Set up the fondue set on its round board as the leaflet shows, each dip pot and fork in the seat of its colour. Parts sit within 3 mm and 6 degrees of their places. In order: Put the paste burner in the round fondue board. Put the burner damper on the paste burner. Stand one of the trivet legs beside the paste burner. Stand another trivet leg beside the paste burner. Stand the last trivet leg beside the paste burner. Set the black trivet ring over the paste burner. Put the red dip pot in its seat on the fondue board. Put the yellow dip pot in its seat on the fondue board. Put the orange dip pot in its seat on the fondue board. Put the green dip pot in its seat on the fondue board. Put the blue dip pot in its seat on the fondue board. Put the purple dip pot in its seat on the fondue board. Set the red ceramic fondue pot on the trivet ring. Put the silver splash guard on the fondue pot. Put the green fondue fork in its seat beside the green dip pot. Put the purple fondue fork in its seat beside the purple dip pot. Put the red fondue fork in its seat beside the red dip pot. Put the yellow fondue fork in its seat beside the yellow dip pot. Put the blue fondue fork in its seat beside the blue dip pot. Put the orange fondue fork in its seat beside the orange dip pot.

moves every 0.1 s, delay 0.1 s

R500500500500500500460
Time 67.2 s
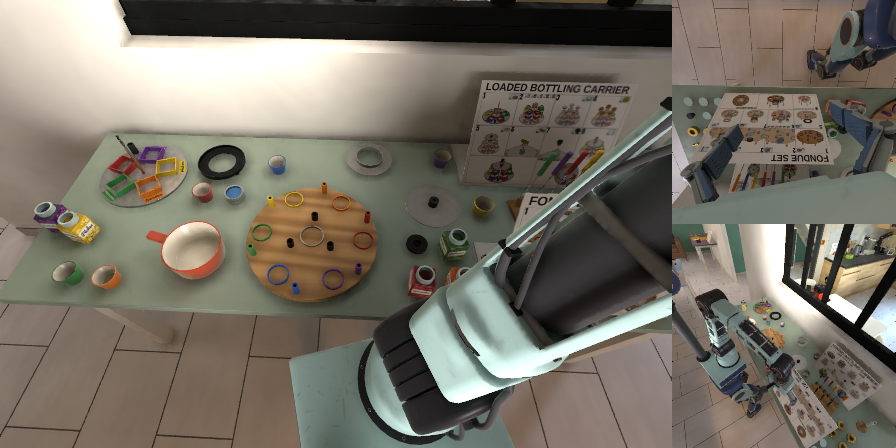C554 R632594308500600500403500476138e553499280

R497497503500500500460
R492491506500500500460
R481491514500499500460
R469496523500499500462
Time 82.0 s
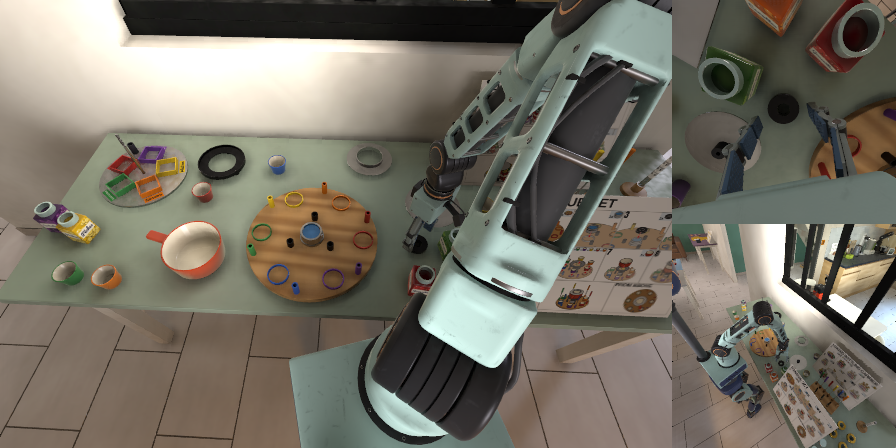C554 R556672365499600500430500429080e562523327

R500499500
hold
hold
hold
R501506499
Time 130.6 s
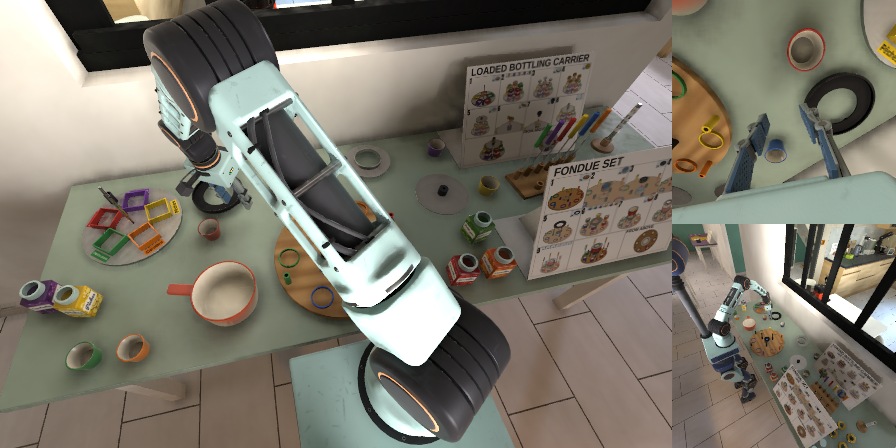C554 R433663387505599516405500531055e473537325

hold
R497501506
R492503513
R488507522
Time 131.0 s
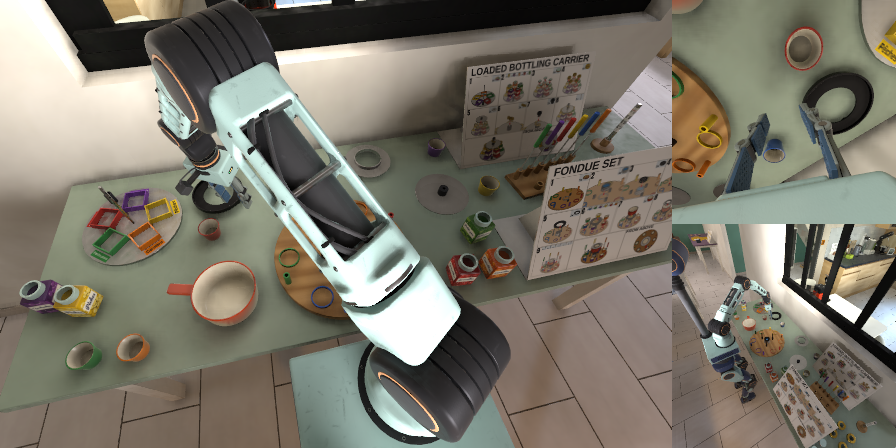C554 R432663389505598516405500531055e473538325

R485508528
R486509527500501500500
R488510522
R491509514
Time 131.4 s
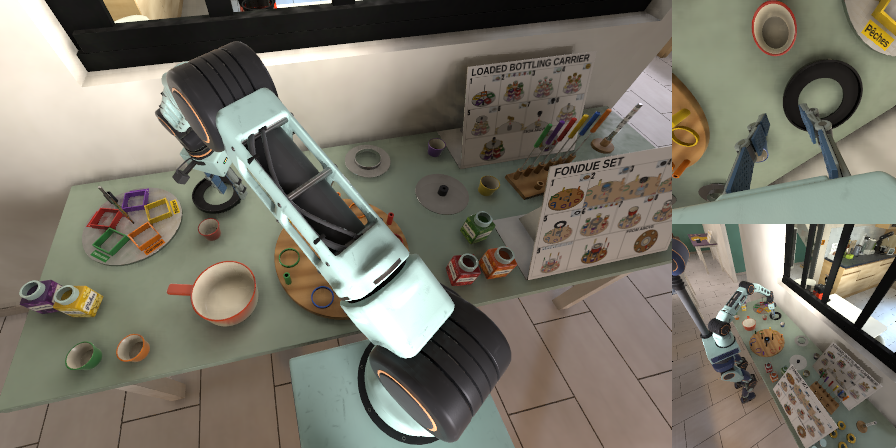C555 R426666399506599516405501531055e471549331

R495508508
R498504503
hold
hold
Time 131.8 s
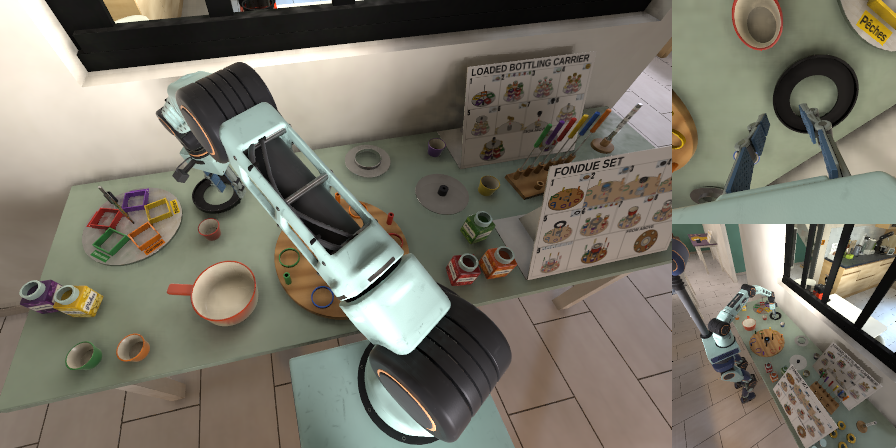C554 R424669402506599516405501531055e470556333

hold
hold
R501506501
R502512501
R502517501
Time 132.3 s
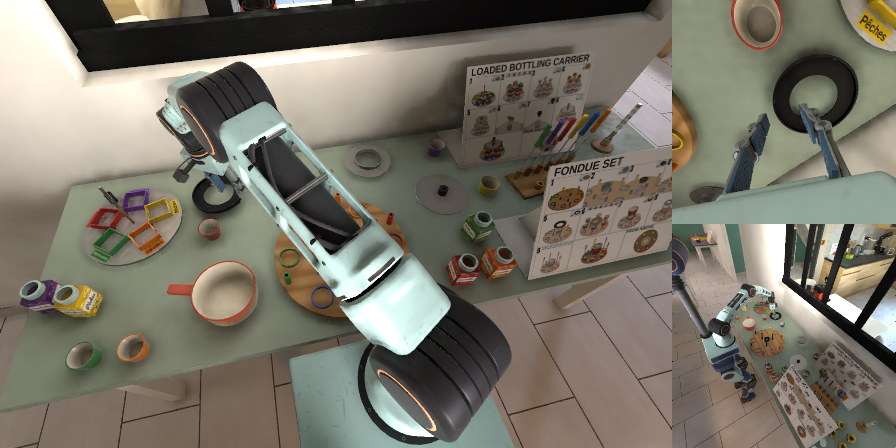C554 R424670402506599516405500531055e470556333

R501517501
R500514500
R500509500
R500504500
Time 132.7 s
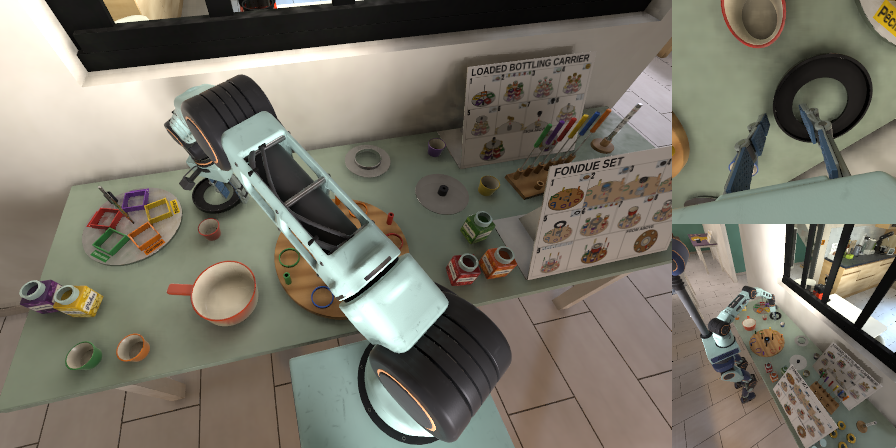C555 R425677402506599516405501532055e469561335

R500502500
hold
R500500500500500500460
R500500500500500500460
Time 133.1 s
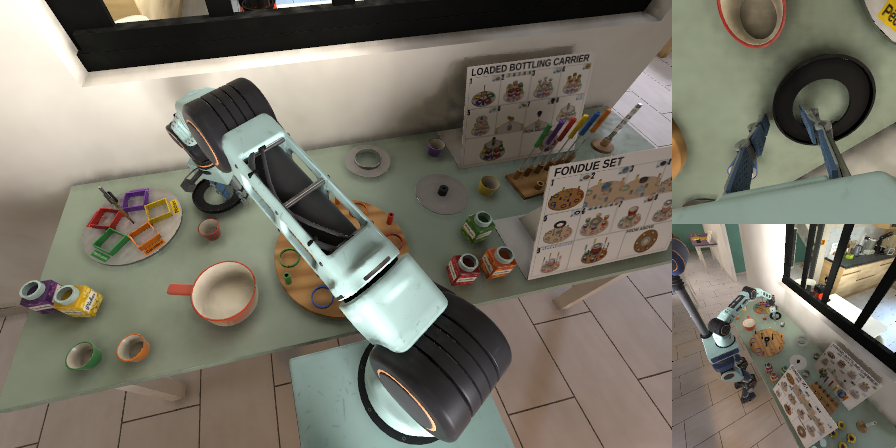C554 R425678402506599516405500532055e469562335

R500500500500500500460
R499500500500500501460
R500500500500500500468
hold
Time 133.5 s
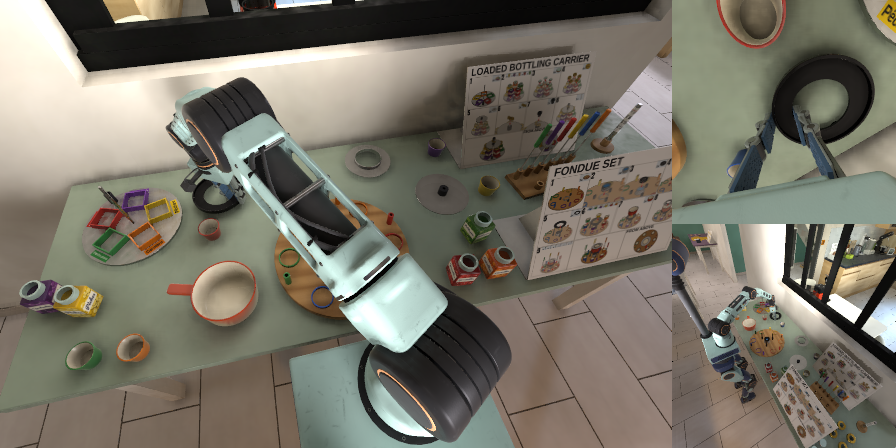C554 R425678403505599516405500531032e469561335

R500498500
R500494500
R502485500500498500500
R506473498500494501500
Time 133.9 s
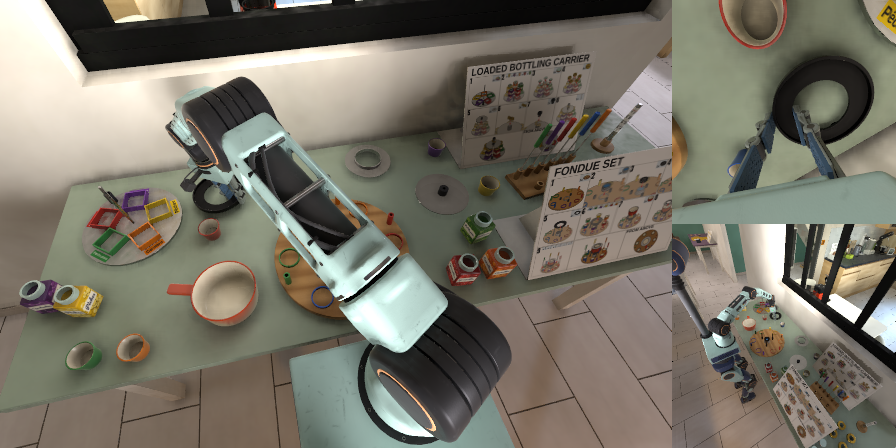C555 R425677402506599516405501531032e469561334

R511468496500489501500
R515471495500485501500
R517478493500483500500
R518481492500482500500
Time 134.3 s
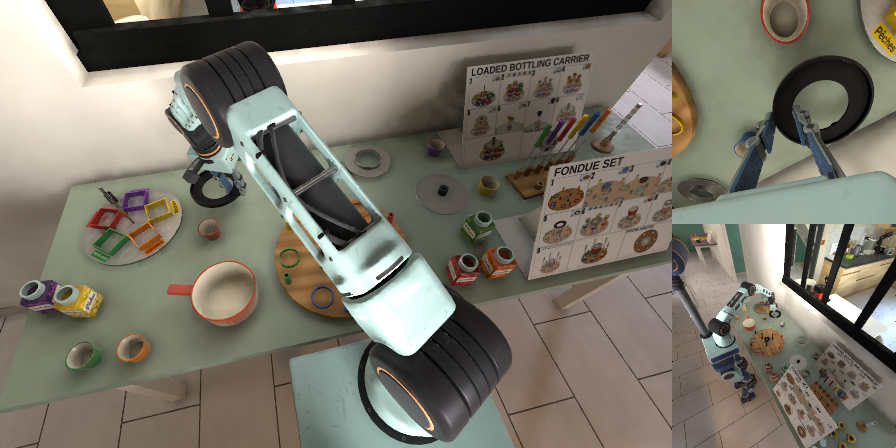C554 R429666401503599517401500516031e474548333

R518483492500482500500
R520485492500482501500
R522486492500482501500
R523486492500482500500
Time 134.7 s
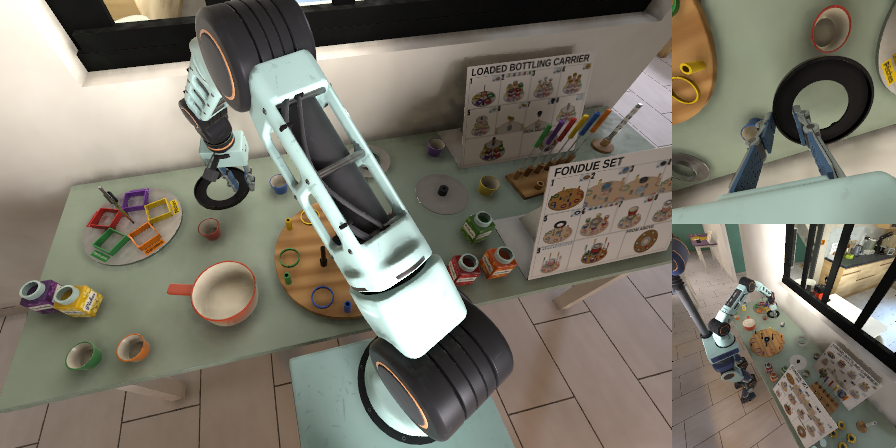C555 R437659397498598517401501488031e484536332

R522487491499483500500
R521488491499483500500
R523489491500482500500
R523489491500482501500
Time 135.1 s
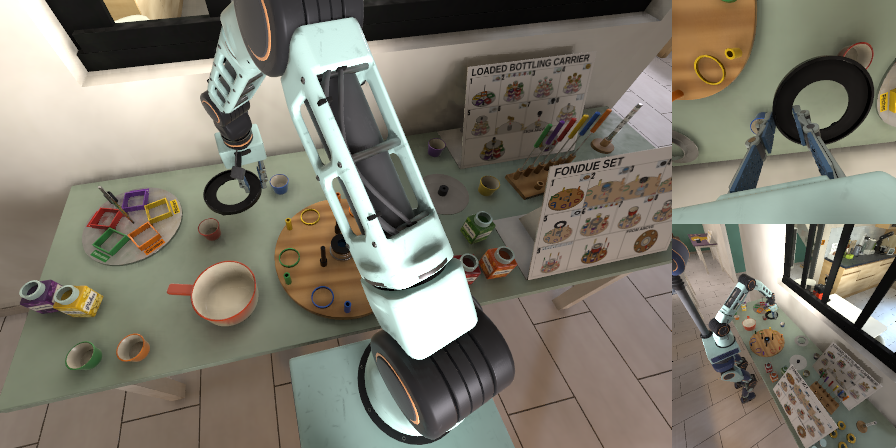C555 R447654394494598516408501462031e494528332

R523490490499482501500
R523490491499482501500
R524491491500482500500
R523491491500482500500
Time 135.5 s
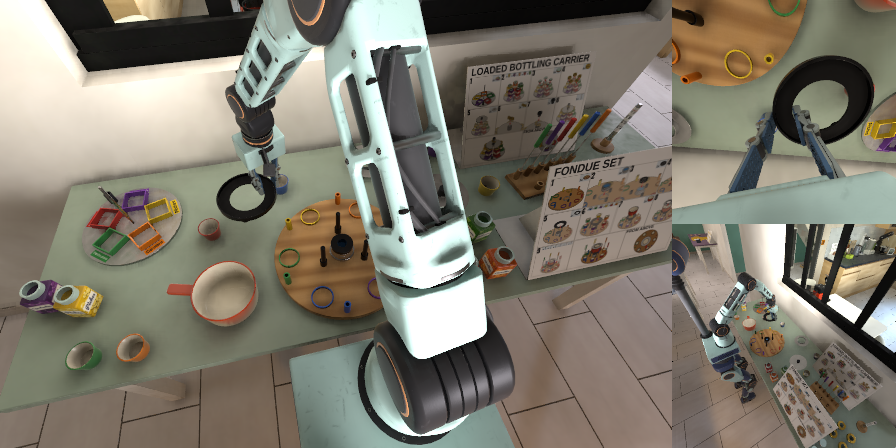C555 R457650390490598515422501437031e506521331

R523491490499483501500
R523492490499483501500
R524492491499482500500
R523491491499482500500
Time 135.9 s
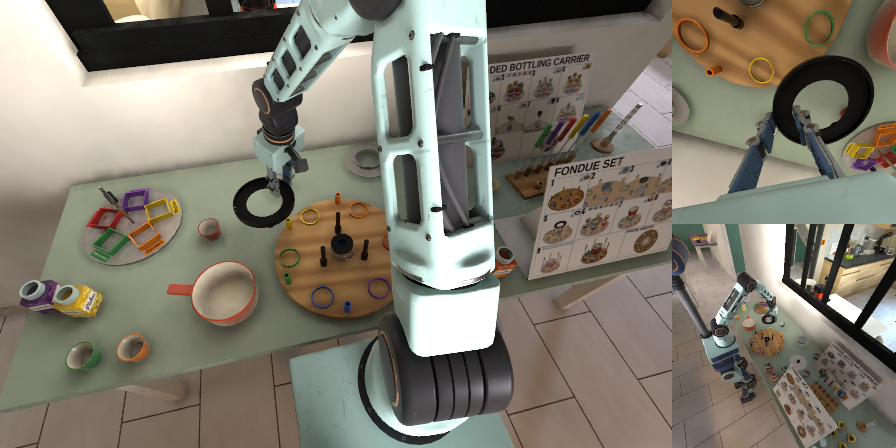C555 R467647386486598512442502419031e518517329

R523491491499482501500
R524492490499482501500
R524493490499482500500e530498496
R523493490499482500500
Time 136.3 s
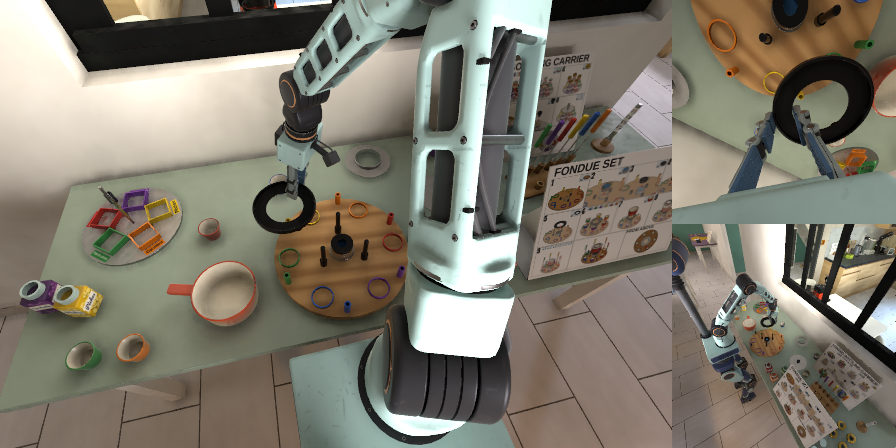C555 R478643382483598508467502406031e530514327

R524493491499482501500
R524493490499482501500
R524494490499483501500
R523496490499483500500
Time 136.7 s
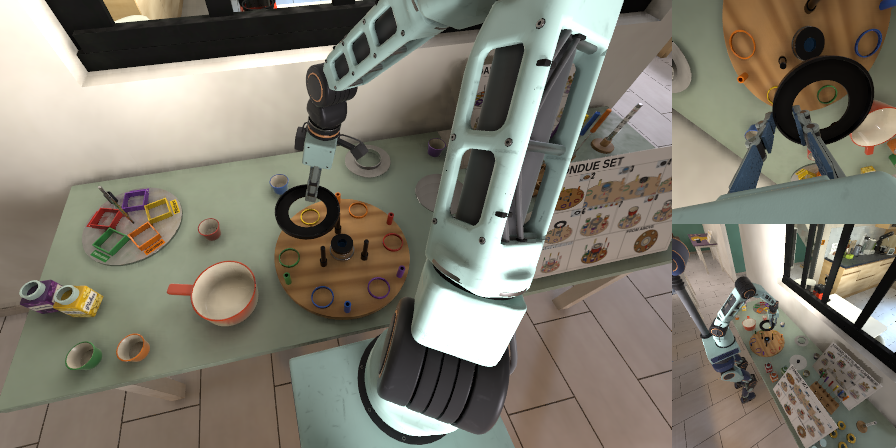C555 R488640378482598503494502400031e542514324

R524498490499484500500
R525500490499488500500
R521503492499493500500
R513507495499497500500
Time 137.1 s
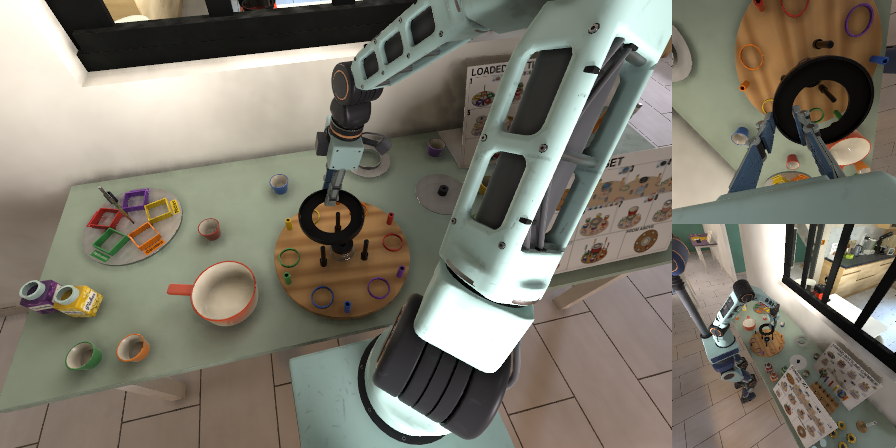C555 R498640374482598499517502402031e550513321

R505506498499499500500
R502503499
hold
hold
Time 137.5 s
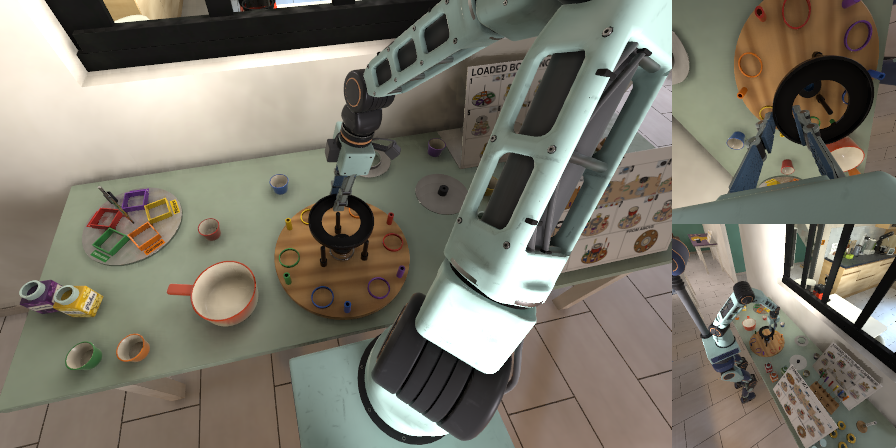C555 R502642373481598498520502402031e553514321

hold
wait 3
R501506499498499499500
R501513499498498499500
R500517499498498499500
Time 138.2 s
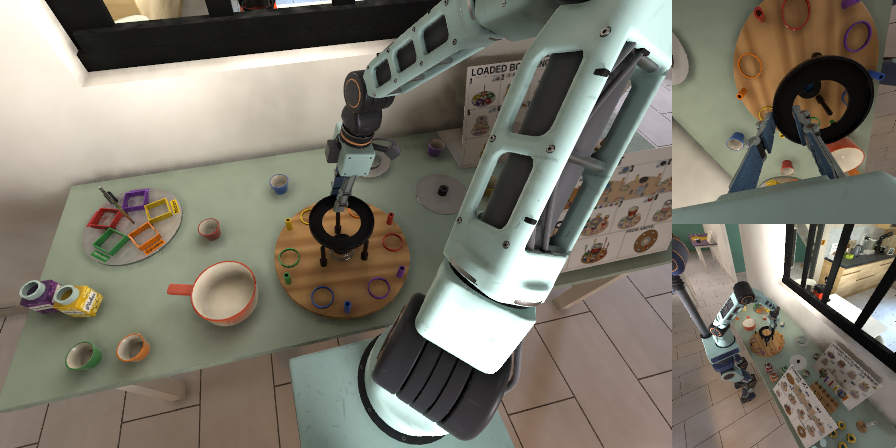C554 R502643373482598498521501402031e553515322

R501515499498498499500
R501511499
R500507500
R500505500
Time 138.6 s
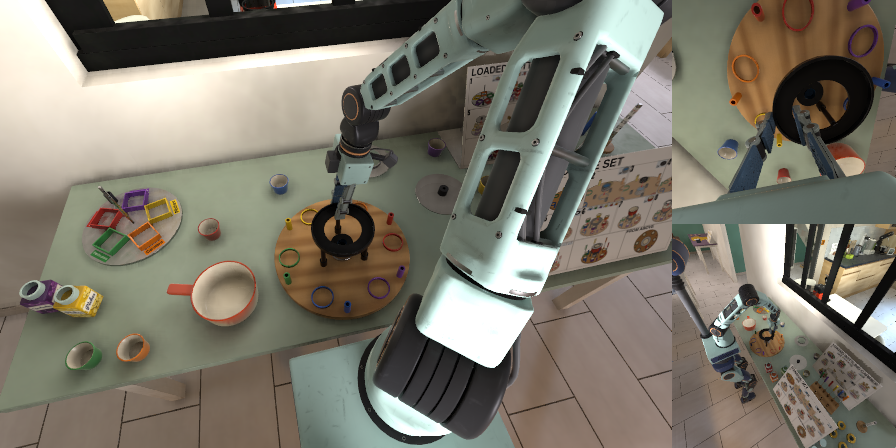C555 R503650372483598495524499403031e552519327

R500505500
R500505500
R500504500
hold
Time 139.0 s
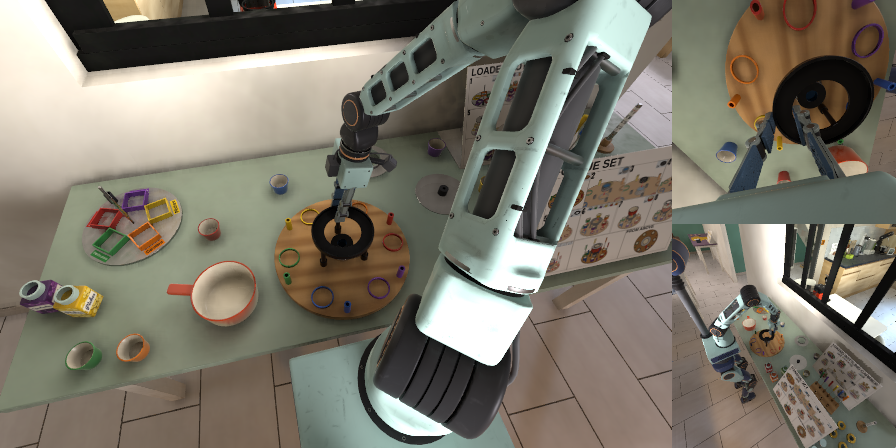C555 R503653372483598495524500403031e552520329

hold
hold
R500500499500500500516
hold
hold
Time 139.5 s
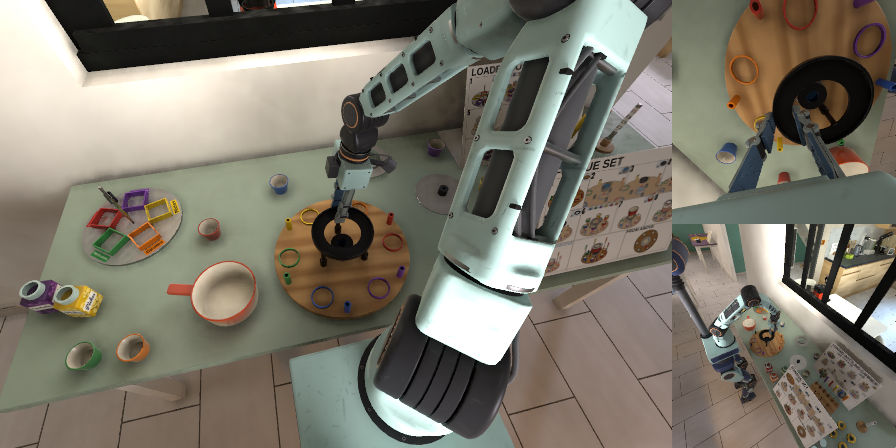C555 R502654372483598496523500403032e552520329

hold
hold
R500500500
R500493500
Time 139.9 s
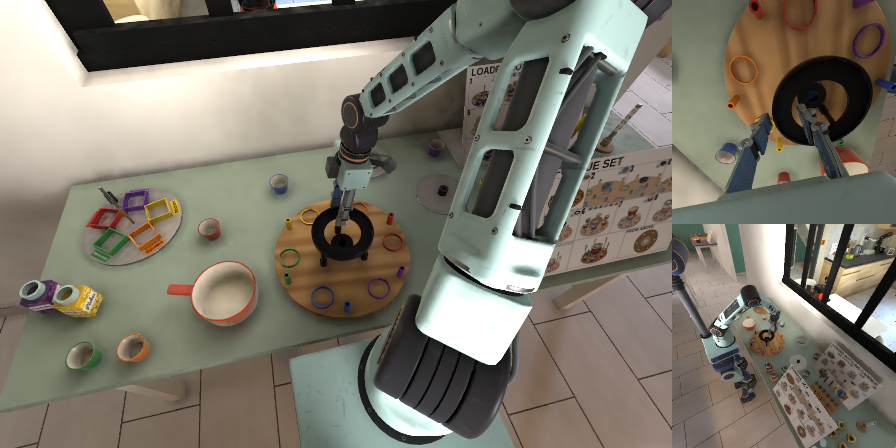C554 R503654372483598496523500403048e552520329

R500480500
R496471500500501500530
R488468500500503499500
R475475501500507498500
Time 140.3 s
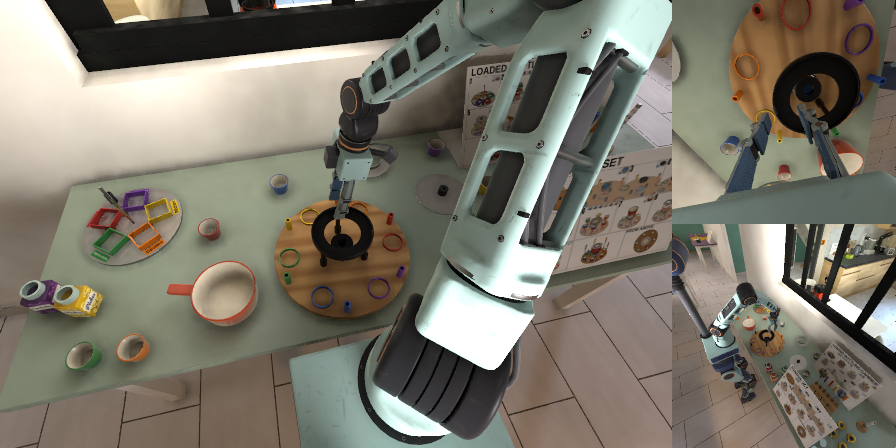C554 R501645372483599496522500402052e552517325

R460487501501512498500
R450498501501515497500
R448506500500516497500
R447511501500517497500
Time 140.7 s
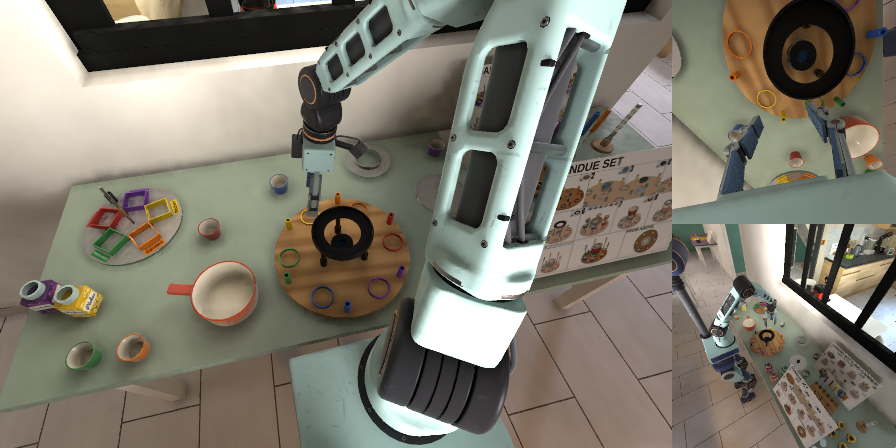C554 R483640372487599499504500400078e540512323

R450514501500516497500
R449515501500516497500
R450516501500516497500
R450517500500516498500
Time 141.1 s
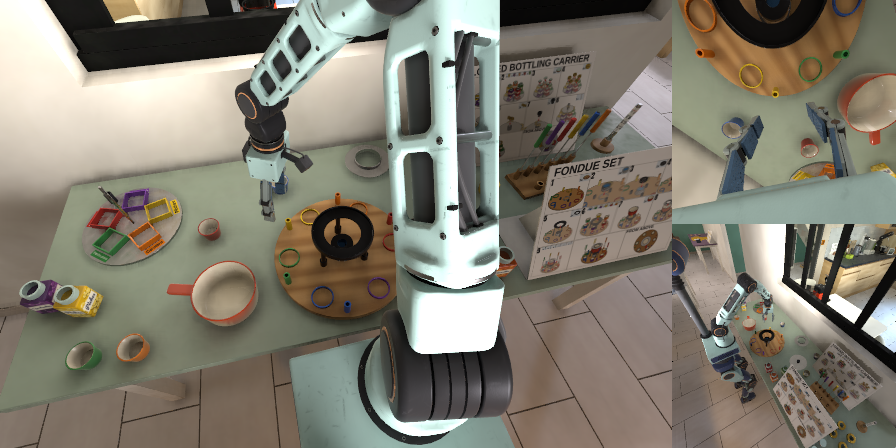C554 R461646373492600501479499402078e520517330

R450517500500517498500
R450517500500517497500e458523507
R450517500500516497500
R450519501500516498500
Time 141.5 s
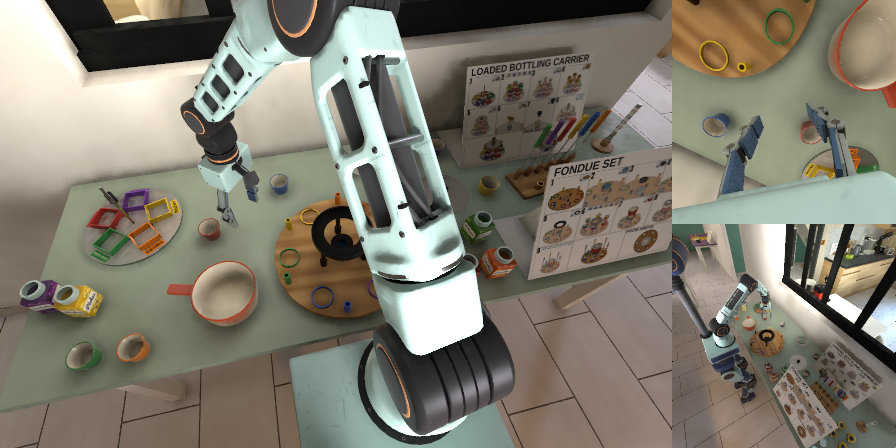C554 R436655372497600501453500412078e496530335

R452519501500515498500
R458518500500513499500
R465516500500509500500
R474513500500505500500
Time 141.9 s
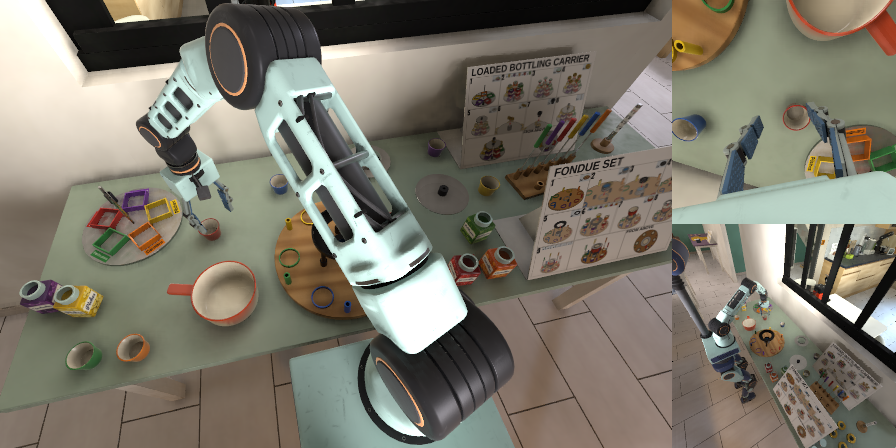C554 R420662372500600500438500422078e483540335

R484510501
R491507500
hold
hold
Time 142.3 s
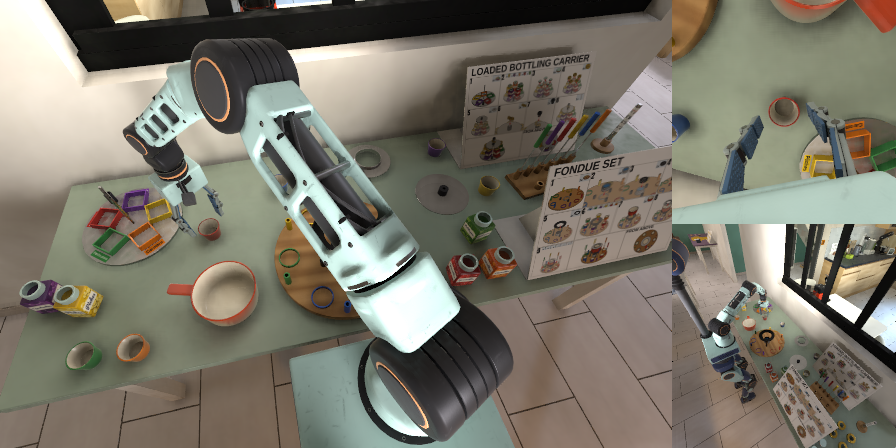C554 R413666372501600500435500424078e476548335

hold
hold
hold
R500505501
R499510502
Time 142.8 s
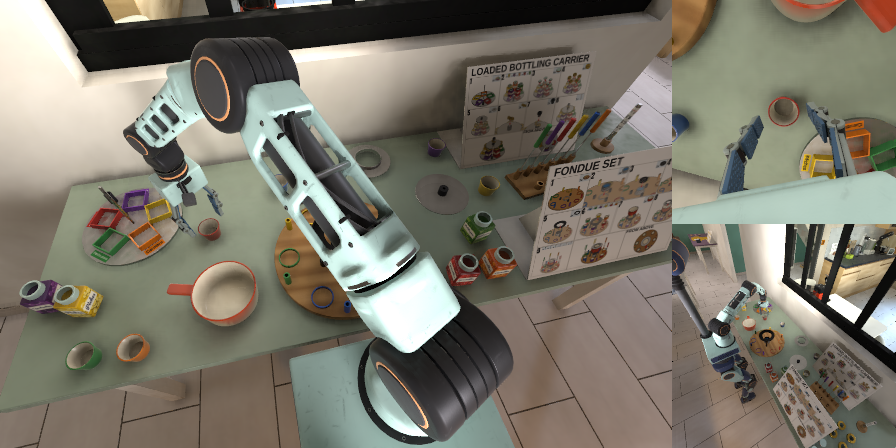C554 R413666373500600500436500424078e476548335

R499514502
R499515501
R500513500
R500509500
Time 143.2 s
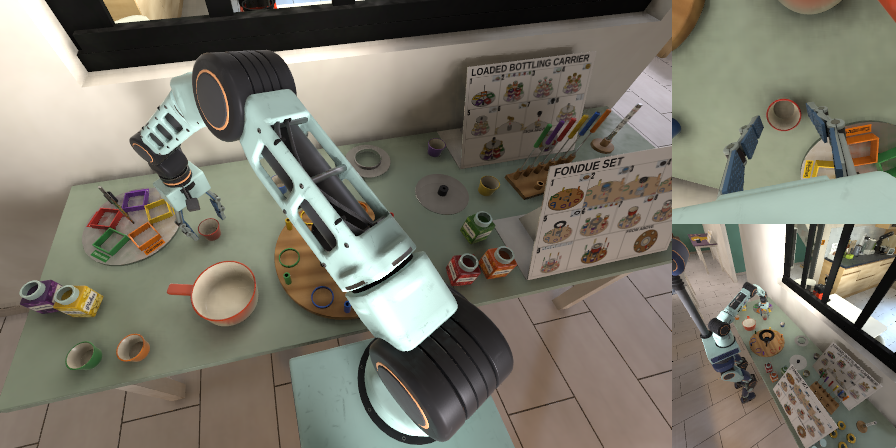C554 R413672373500600500436500424078e475552336

hold
hold
R501500500500500500460
R500500500500500500460
R500500501500500500460
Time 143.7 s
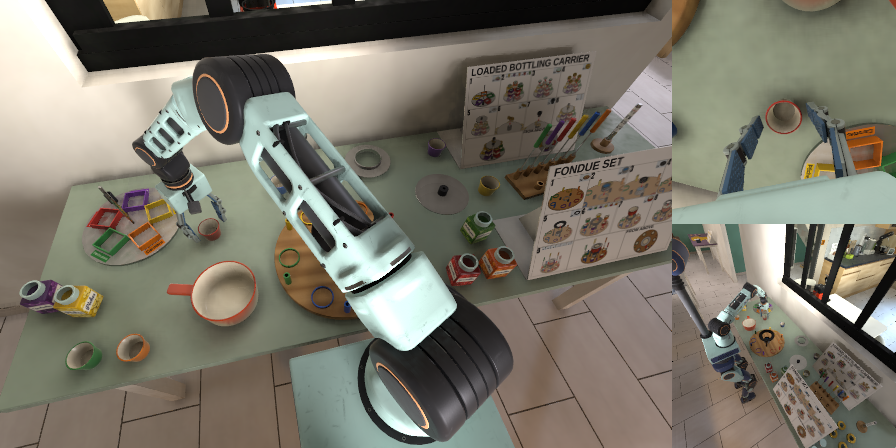C554 R413674373500600500436500424078e475553336

hold
hold
R500500500500500500460
R500500500500500500460
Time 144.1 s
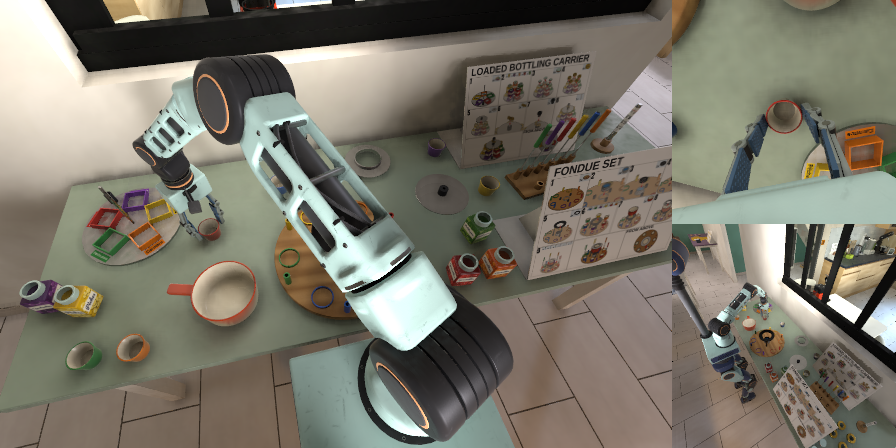C554 R413674373500600500436500424056e475553336

R500500500500500500490
R500499500500500500490
R500496500500500500490
R500490500
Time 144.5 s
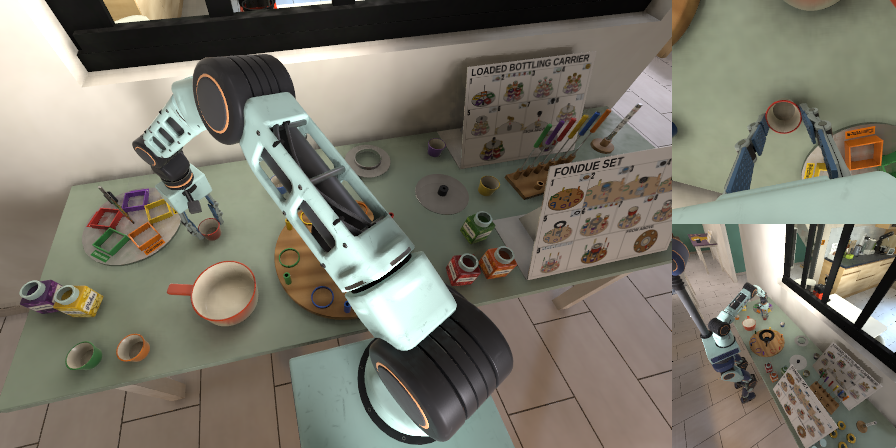C554 R413673373500600500436500424054e475553336

R503478499500502500500
R507465499500504500500
R517456499500508500500
R527456498499513500500
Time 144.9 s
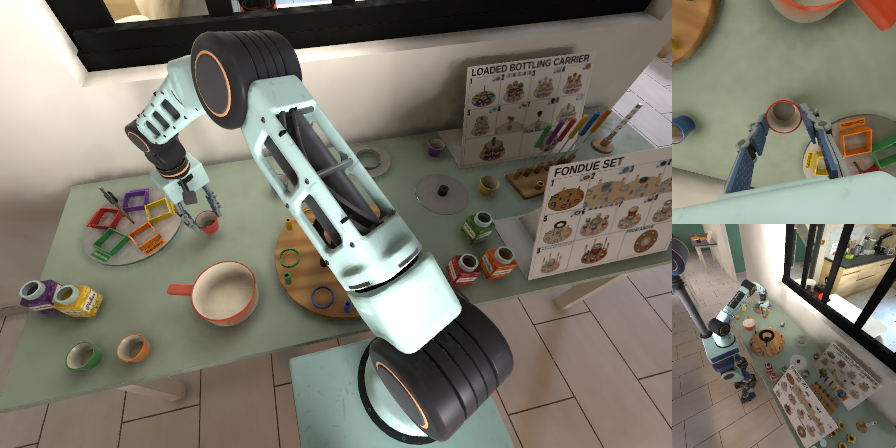C554 R415662373500600501432500426054e477546334

R537460497499516500500
R544468497499516499500
R549475497499517499500
R551480496499517499500
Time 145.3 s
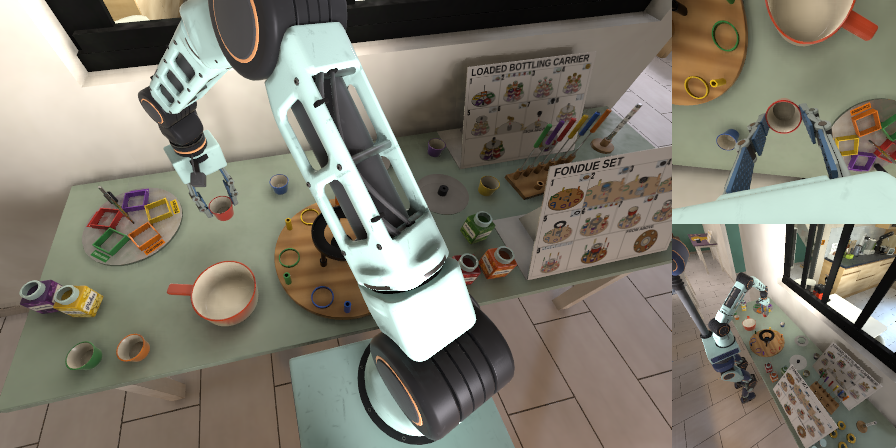C554 R435645372499600500415500447054e492525328

R554484496499517499500
R554488496499517499500e531477487
R555490496499517500500
R556491496499517499500
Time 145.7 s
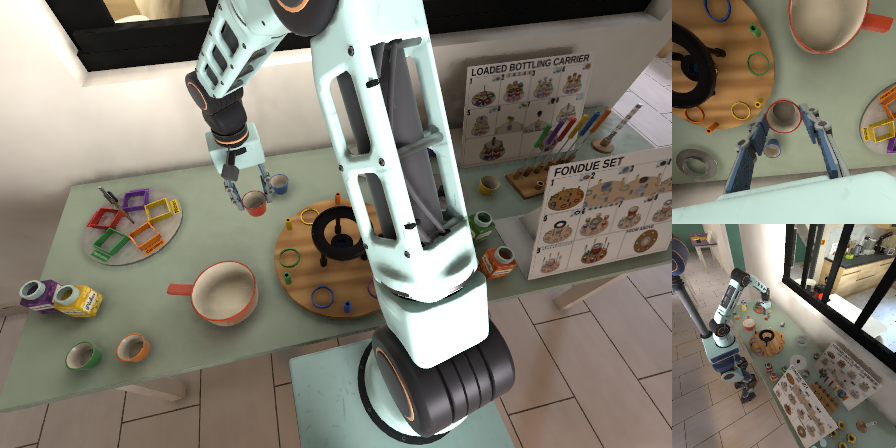C555 R455640370500600500406500467054e502516323

R554491495499517499500
R554491495500517499500
R555491496500517500500
R555491496499517500500
